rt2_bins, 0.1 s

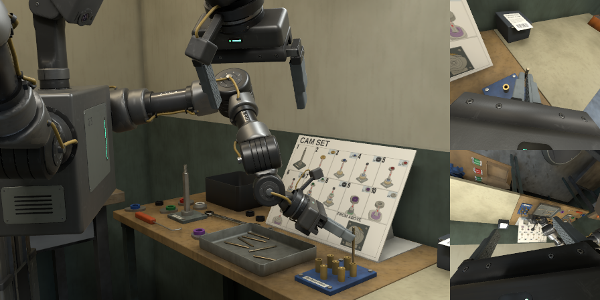R 445 -429 453, 21 53 -82, -93 37 0, 110. L 681 -16 108, 84 -11 -53, -13 -99 0, 5. Base. Camera 384 -1127 502, 2 99 -17, 100 -3 -3

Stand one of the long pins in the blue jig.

0 128 128 128 128 128 128 0 128 128 126 128 128 128 255 128 128 128
